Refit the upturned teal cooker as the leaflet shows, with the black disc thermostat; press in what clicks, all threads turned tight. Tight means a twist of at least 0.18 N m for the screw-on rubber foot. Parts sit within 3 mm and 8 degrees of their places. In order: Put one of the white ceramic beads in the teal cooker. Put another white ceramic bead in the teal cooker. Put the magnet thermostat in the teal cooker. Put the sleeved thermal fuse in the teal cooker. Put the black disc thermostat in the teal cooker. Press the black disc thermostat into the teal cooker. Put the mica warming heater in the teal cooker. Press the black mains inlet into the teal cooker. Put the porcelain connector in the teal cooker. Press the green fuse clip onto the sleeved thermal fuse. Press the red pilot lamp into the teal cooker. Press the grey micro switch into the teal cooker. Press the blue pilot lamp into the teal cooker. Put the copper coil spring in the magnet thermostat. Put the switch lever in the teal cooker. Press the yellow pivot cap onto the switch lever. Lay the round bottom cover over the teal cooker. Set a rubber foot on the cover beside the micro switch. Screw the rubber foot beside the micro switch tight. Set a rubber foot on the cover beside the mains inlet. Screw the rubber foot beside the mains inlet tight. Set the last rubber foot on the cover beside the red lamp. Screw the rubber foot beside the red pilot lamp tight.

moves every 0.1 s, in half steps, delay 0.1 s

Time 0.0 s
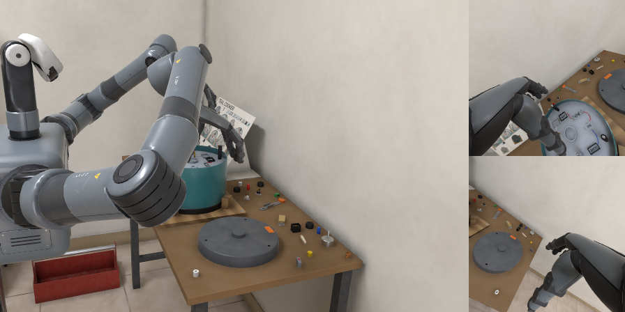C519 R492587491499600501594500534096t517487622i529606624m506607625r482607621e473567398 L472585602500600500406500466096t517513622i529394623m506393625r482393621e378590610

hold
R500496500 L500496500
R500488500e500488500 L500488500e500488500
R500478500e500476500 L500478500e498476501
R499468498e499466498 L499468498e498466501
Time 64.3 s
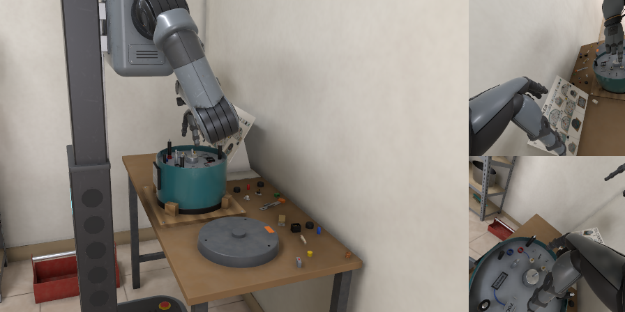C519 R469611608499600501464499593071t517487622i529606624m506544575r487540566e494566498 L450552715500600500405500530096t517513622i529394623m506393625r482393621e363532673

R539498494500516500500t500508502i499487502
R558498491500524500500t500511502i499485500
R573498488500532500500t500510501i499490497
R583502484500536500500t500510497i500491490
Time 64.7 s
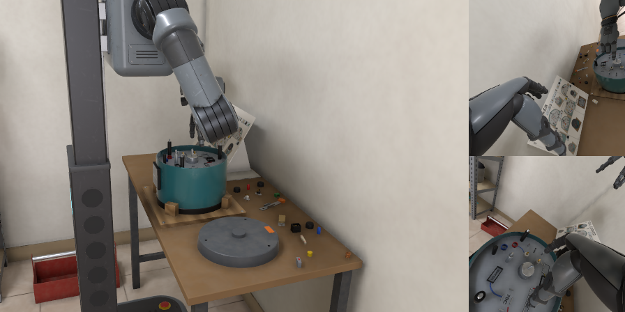C519 R476610607499600501475499597057t517495624i528592625m506544575r487540566e493565495 L450552715500600500405500530096t517513622i529394623m506393625r482393621e363532673

R586506485500536500500t500510493i500489485
R583508484500538500500t500511487i500489488
R582510483499538498500t500511486i499490493
R580514479499536498500t500510490i499490498
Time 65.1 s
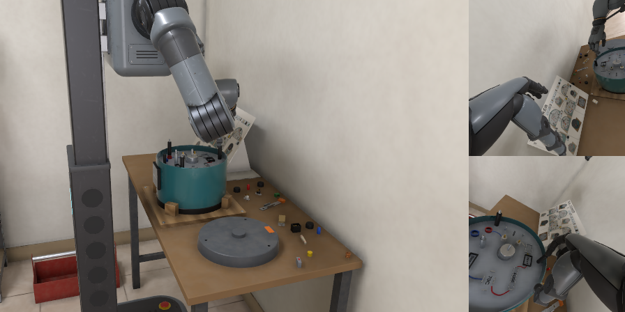C519 R497612602498600501506499600032t518511614i527576610m506544575r487540566e490563489 L450552715500600500405500530096t517513622i529394623m506393625r482393621e363532673

R577516479500536500500t500510496i499489500
R575516475502538499500t500511499i500495500
R571518473501538497500t500510500i500495500
R567520471499536498500t500508500
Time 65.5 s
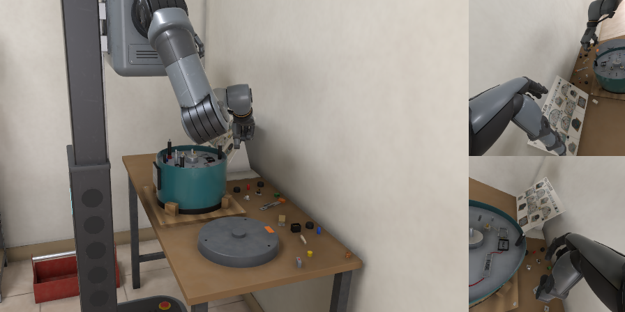C519 R512615598499600501531499595016t518522608i526566609m506544575r487540566e487564487 L450552715500600500405500530096t517513622i529394623m506393625r482393621e363532673

R566522469500536500500t500497500
R565524468500536500500t500499499i499494498m500500498r500500499
R561524465499536498500t499500500i500499500m500499500r500500501
R558526460499538498500t500503500m500500501r500500501
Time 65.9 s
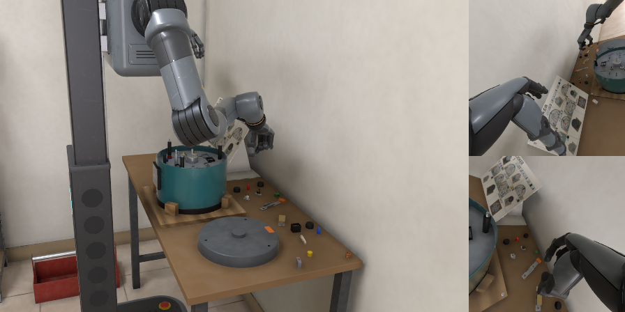C519 R529621589499600501559500581009t518526607i525560608m506544574r487540566e481567488 L450552715500600500405500530096t517513622i529394623m506393625r482393621e363532673

R554528458499538498500t500501500i500501501m500500501
R552530455499536498500t501504498i500496498m500500499r500500498
R548532452500536500500t500502500i500501500m500500501r500500499
R546536449500538500500m500500501
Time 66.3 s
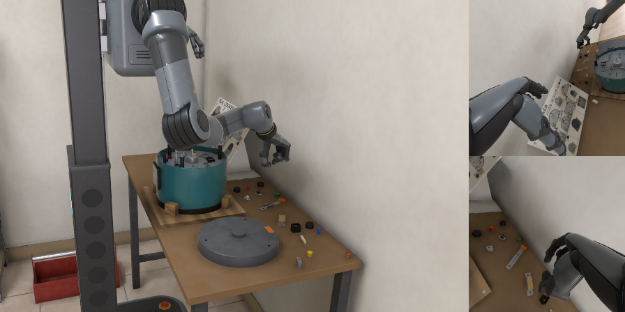C519 R540627579499600500579500561005t518530607i525559608m506544574r487540566e475569489 L450552715500600500405500530096t517513622i529394623m506393625r482393621e363532673

R545536447499538498500r500500501
R541538445499536498500e479510509
R538540444501536497500
R536544441500536500500
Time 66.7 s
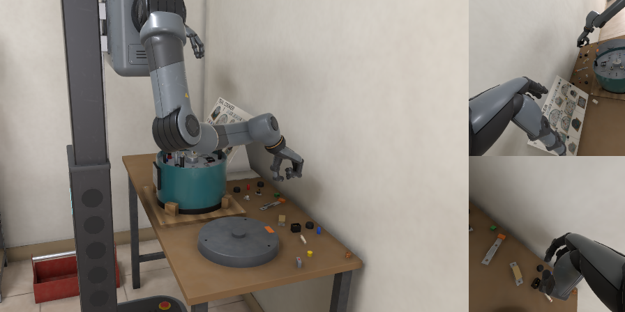C519 R549635568499600500592501539006t517530608i525562609m506544575r487540566e471571491 L450552715500600500405500530096t517513622i529394623m506393625r482393621e363532673

R535548439500536500500
R536554438499536498500
R534560438499536498500
R528564444500534500500
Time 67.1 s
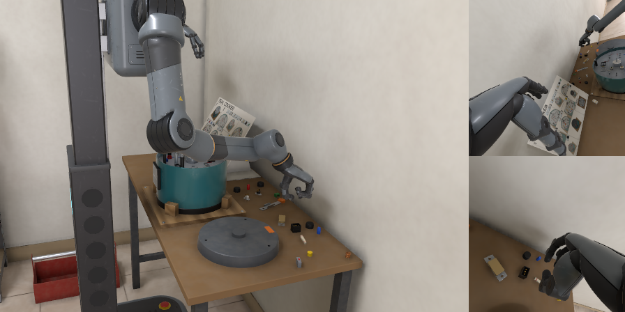C519 R557647553499600500600501509006t517530608i525562609m506544575r487540567e467575497 L450552715500600500405500530096t517513622i529394623m506393625r482393621e363532673

R523566451500528500500
R518558465499520498500
R511544481499512498500e510504520
R503522493
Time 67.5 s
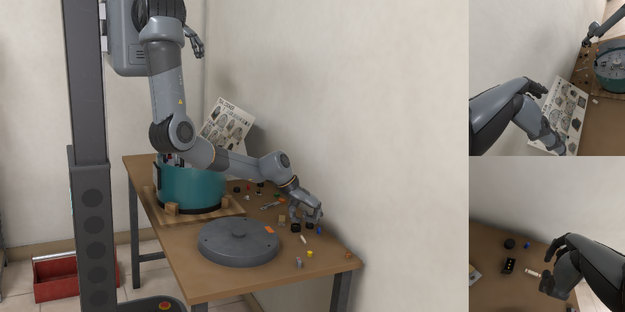C519 R561660544499600500600501491006t517530608i525562609m506544575r487540567e467577503 L450552715500600500405500530096t517513622i529394623m506393625r482393621e363532673

hold
R499500498
hold
hold
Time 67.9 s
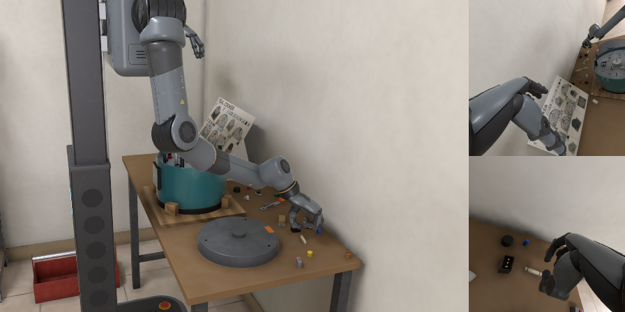C519 R561662543500600500599500489006t517530608i525562609m506544575r487540567e468577504 L450552715500600500405500530096t517513622i529394623m506393625r482393621e363532673

hold
R502512506
R504526509500502500500
R502534511
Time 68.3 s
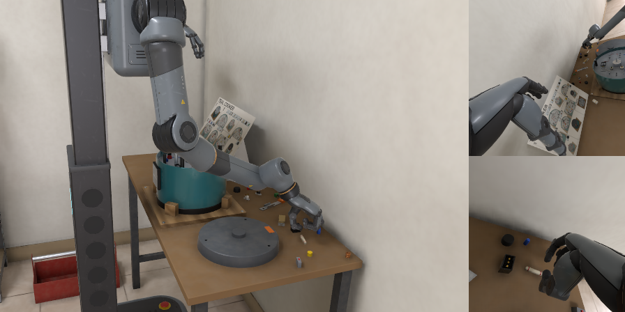C519 R562665544500600500599500488006t517530608i525562609m506544575r487540567e469578506 L450552715500600500405500530096t517513622i529394623m506393625r482393621e363532673

R501536509
R502532506
R501526502
R500516500
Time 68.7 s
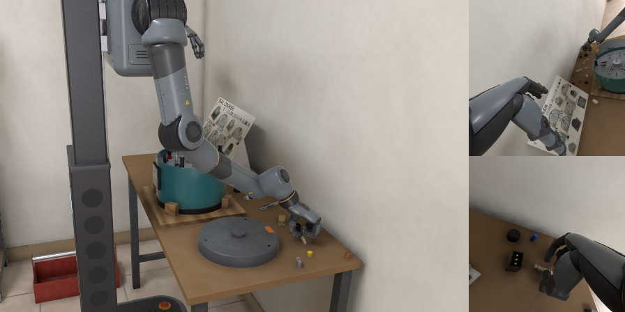C519 R562673545500600500599500488006t517530608i525562609m506544575r487540567e472578511 L450552715500600500405500530096t517513622i529394623m506393625r482393621e363532673

R499508498
R502504499
hold
hold
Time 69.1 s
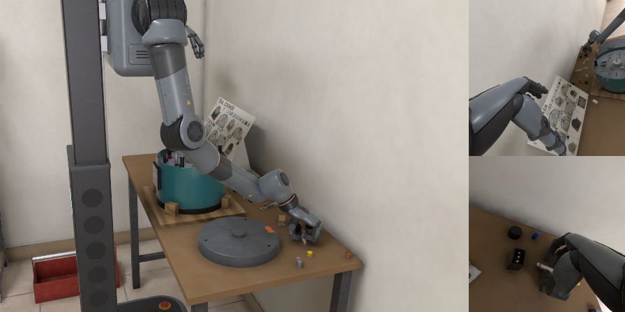C519 R562674545500600500599500488006t517530608i525562609m506544575r487540567e472579512 L450552715500600500405500530096t517513622i529394623m506393625r482393621e363532673

Rt500503500i500497500
Rt500506500i500495500
Rt500505500
Ri500495500
Rt500502500i500495500
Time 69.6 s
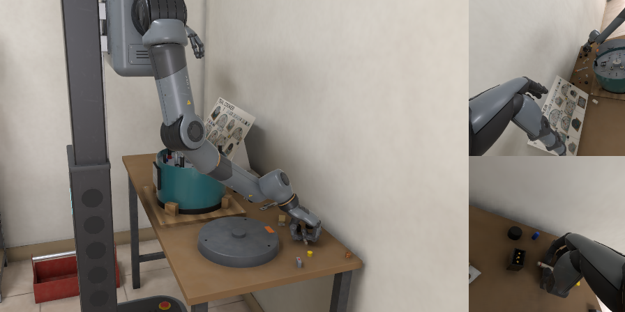C519 R562674545500600500599500488000t517535608i525557609m506544575r487540567e472579512 L450552715500600500405500530096t517513622i529394623m506393625r482393621e363532673

Rt500503500i500497500
Rt500501499i500499499m500500499
Rt501504497i500496497m500500497r500500497
Rt501506496i499494496
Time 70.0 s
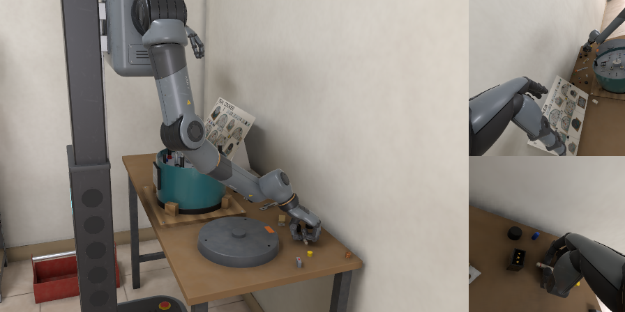C519 R562674545500600500599500488000t517536608i525556609m506544575r487540567e472579512 L450552715500600500405500530096t517513622i529394623m506393625r482393621e363532673

Rm500500497r500500497
Rt501507497i499493496m500500497r500500497
Rm500500497r500500497
Rm500500497r500500497
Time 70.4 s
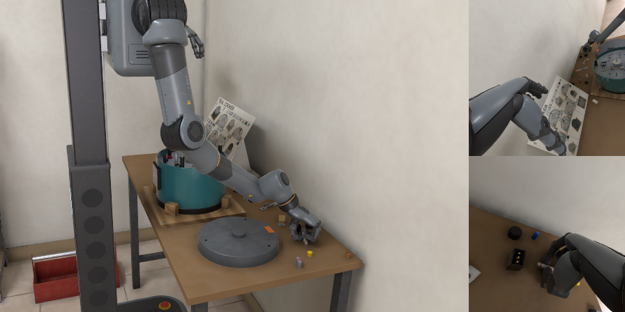C519 R562674545500600500599500488000t517536607i525555609m506544570r487540562e472579512 L450552715500600500405500530096t517513622i529394623m506393625r482393621e363532673

R500496500m500500497r500500497
R500480500
R497462499m500500497r500501498
R491440504
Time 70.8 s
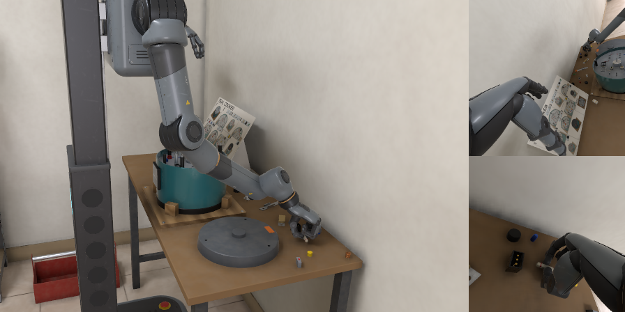C519 R562671545500600500599500488000t517536607i525555609m506544567r487540559e472578511 L450552715500600500405500530096t517513622i529394623m506393625r482393621e363532673

R482424509m500500497r500501498e471494462
R465420520500498500500e466494462
R451424532500496500500
R441430538500494500500m500501499r500501499
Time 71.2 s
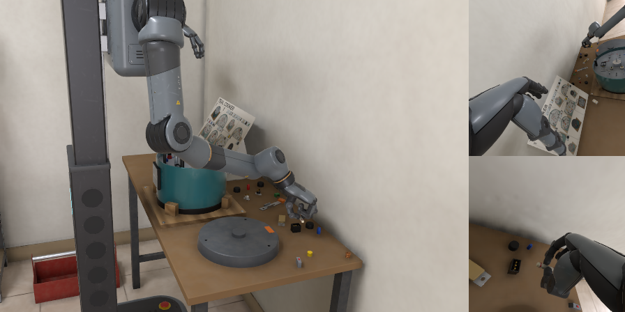C519 R555652549500600500599500489000t517536607i525555609m506544564r487542557e462577502 L450552715500600500405500530096t517513622i529394623m506393625r482393621e363532673

R436438541501494502500
R431444545501494502500
R431448545498492501500
R428450547498492501500
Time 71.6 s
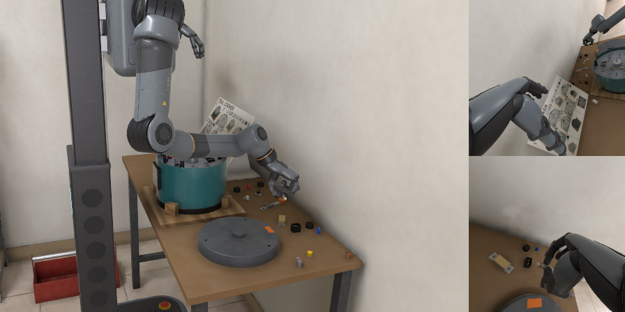C519 R541639559500600500600500494000t517536607i525555609m506545563r486542556e452577500 L450552715500600500405500530096t517513622i529394623m506393625r482393621e363532673

R426452548500492500500e463496498
R425458546500492500500e466494498
R425462546500494500500e466496506
R424464549501494502500
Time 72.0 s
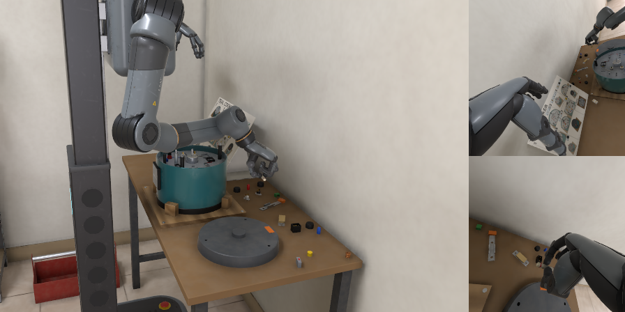C519 R525629569501600500600499500000t517536607i525555609m506545563r486542556e444576500 L450552715500600500405500530096t517513622i529394623m506393625r482393621e363532673

R423466550501492502500
R420470549500492500500
R420474549500492500500
R421476551500492500500
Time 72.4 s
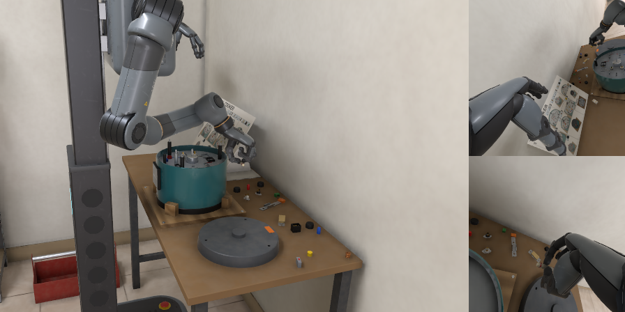C519 R507622581500600500600500506000t517536607i525555609m506545563r486542556e436575503 L450552715500600500405500530096t517513622i529394623m506393625r482393621e363532673

R420482549498492501500e479498516
R420494549499492503500e484498515
R423508550501492502500e499502510
R438530540500494500500e518508502
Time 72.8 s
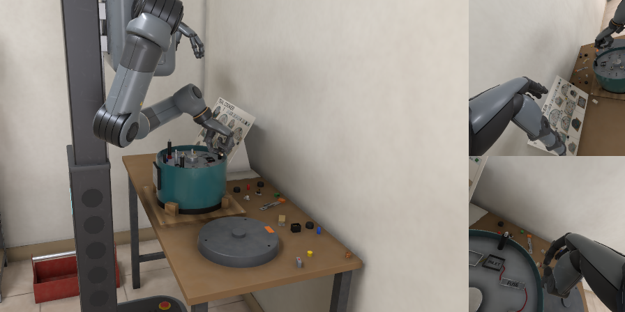C519 R490620592500600500599500512000t517536607i525555609m506545563r486542556e433574506 L450552715500600500405500530096t517513622i529394623m506393625r482393621e363532673

R457550526500496500500e518508502
R480550513e509504503
R496540505
R500522500
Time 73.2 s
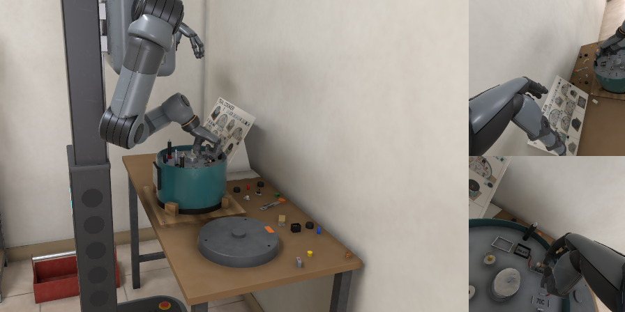C519 R484630596500600500599500513000t517536607i525555609m506545563r486542556e436576507 L450552715500600500405500530096t517513622i529394623m506393625r482393621e363532673

hold
hold
R500500500
hold
R500502500501500494500
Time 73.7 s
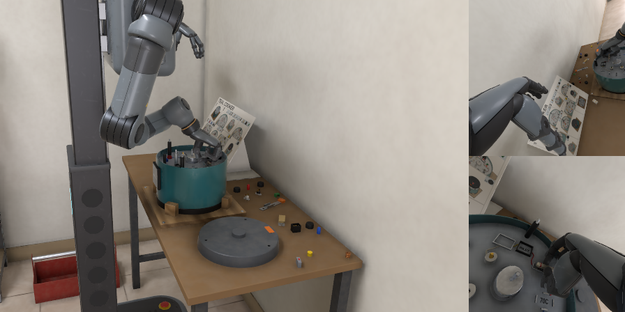C519 R484631596500600500599500513000t517536607i525555609m506545563r486542556e436576507 L450552715500600500405500530096t517513622i529394623m506393625r482393621e363532673

R498506501501502487500
R498508501
R500506500501500497500
R501506497
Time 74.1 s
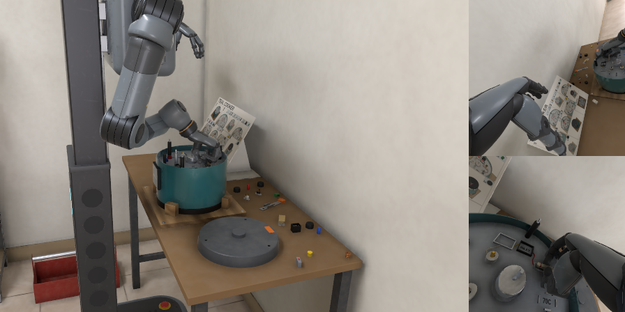C519 R484633597506600500599494513000t517536607i525555609m506545563r486542556e436576507 L450552715500600500405500530096t517513622i529394623m506393625r482393621e363532673

R502506496
R503504498
R503504501500500500500
R501504502
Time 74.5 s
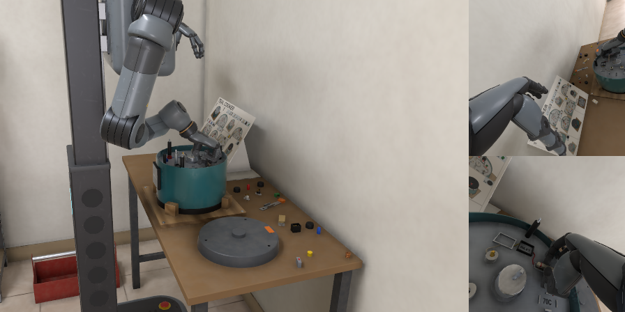C519 R484633597506600501599494513000t517536607i525555608m506545563r486542556e436576507 L450552715500600500405500530096t517513622i529394623m506393625r482393621e363532673

R499504503
R496504500
R494504499
R495504496
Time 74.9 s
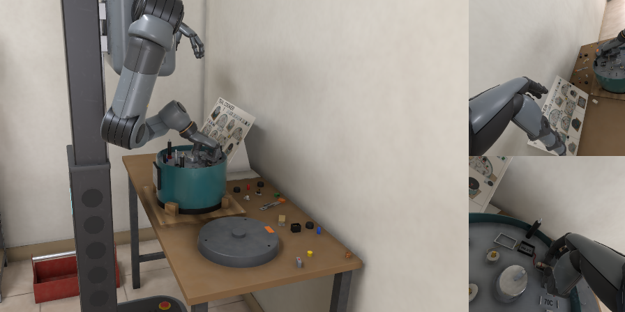C519 R484633597506600501599494513000t516537607i525555608m506545563r486542556e436576507 L450552715500600500405500530096t517513622i529394623m506393625r482393621e363532673

R497504495t503506498i500492496
R501504494
R505502497
R504504500
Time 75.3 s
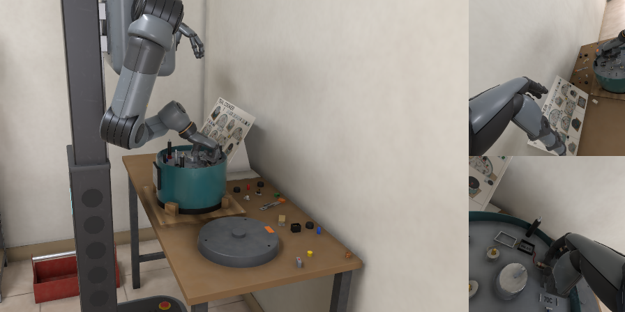C519 R484633596506600501599494513000t518536607i525555609m506545563r486542556e436576506 L450552715500600500405500530096t517513622i529394623m506393625r482393621e363532673

R501508502
hold
hold
hold
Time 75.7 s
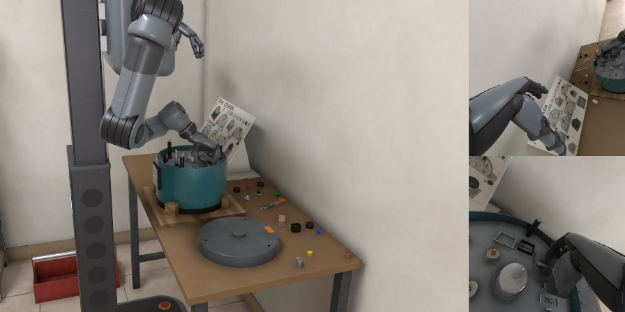C519 R484633596506600501599494513000t517536607i525555609m506545563r486542556e436576507 L450552715500600500405500530096t517513622i529394623m506393625r482393621e363532673

Rt501503499i500496498
Rt501500500i500499500
Rt500499500i500501500
Rt500498500i500502500
Ri500503500
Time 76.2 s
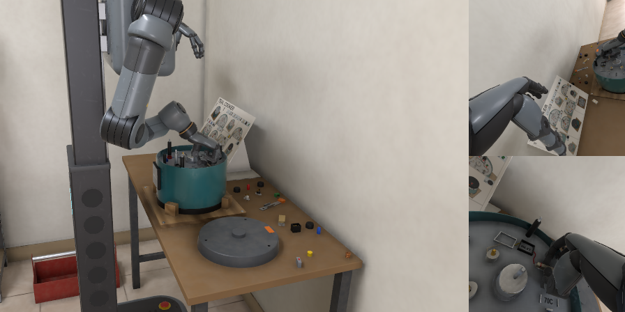C519 R484633596506600501599494513000t517535606i525555609m506545563r486542556e436576507 L450552715500600500405500530096t517513622i529394623m506393625r482393621e363532673

hold
R500498500t500498502
R500486500t500497502
R500476500499500503500
